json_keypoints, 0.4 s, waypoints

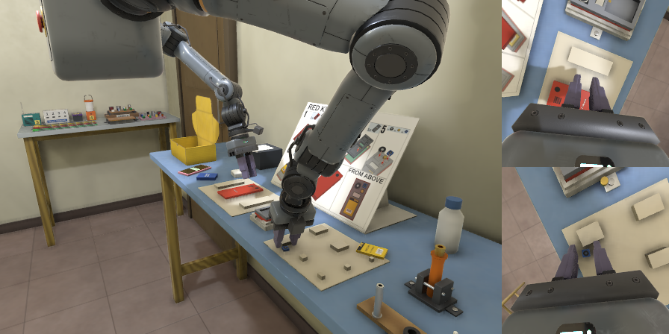R 343 -152 958, 11 39 -91, 96 -27 0, 31. L 430 178 1020, 6 -36 -93, -99 -16 0, 20. Base. Camera -99 -756 1382, 47 83 -30, 86 -50 -2
{"right": {"points": [329.6, -198.6, 1067.8, 318.0, -144.6, 958.2, 367.3, -158.4, 958.2]}, "left": {"points": [423.3, 221.1, 1131.8, 410.8, 175.1, 1019.9, 449.9, 181.5, 1019.9]}, "base": [0.0, 0.0, 0.000]}

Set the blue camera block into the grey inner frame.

{"right": {"points": [329.0, -198.6, 1061.1, 317.5, -144.7, 951.5, 366.7, -158.4, 951.5]}, "base": [0.1, 0.0, 0.000]}
